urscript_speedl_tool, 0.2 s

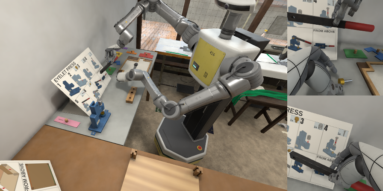R -218 532 904, -10 94 -33, -96 0 28, 6, tips 17 40 134, 25 63 135, 6 62 135, -11 47 61. L -120 657 884, 3 75 66, 100 0 -4, 18, tips 15 -27 134, 17 -75 136, 7 -47 80, -11 -44 72. Base. Camera 712, 5 69 72, 100 -7 0

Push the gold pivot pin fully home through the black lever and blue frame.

speedl(in_tool([0.000, 0.000, 0.000, 0.00, 0.00, 0.00]), a=5) # right
rq_move(255) # right
set_thumb([0.000, 0.000, 0.000]) # right
set_index([0.000, 0.000, 0.000]) # right
set_middle([0.000, 0.000, 0.000]) # right
set_ring([0.000, 0.000, 0.000]) # right
speedl(in_tool([-0.009, -0.022, 0.081, 0.01, 0.01, 0.01]), a=5) # left
rq_move(211) # left
set_thumb([0.000, 0.000, 0.000]) # left
set_index([0.000, 0.000, 0.000]) # left
set_middle([0.000, 0.000, 0.000]) # left
set_ring([0.000, 0.000, 0.000]) # left
set_base([0.000, 0.000, 0.00])
